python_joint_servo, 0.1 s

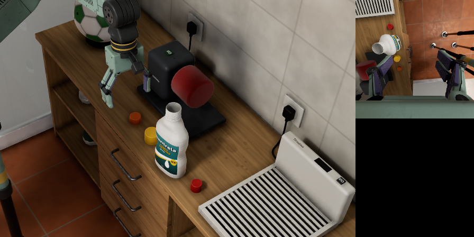R joints 28 112 73 100 63 95 6, 253 -474 370, -10 -7 -99, -63 77 1, 100. Torso joints 563. Camera -840 -735 1439, 69 8 -72, 16 -99 5
arm.servo_j([0.493, 1.956, 1.272, 1.752, 1.105, 1.651, 0.105])
arm.gripper.move(0.100)
torso.move(0.563)

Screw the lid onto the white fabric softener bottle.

arm.servo_j([0.430, 1.919, 1.338, 1.758, 1.150, 1.618, -0.227])
arm.gripper.move(0.092)
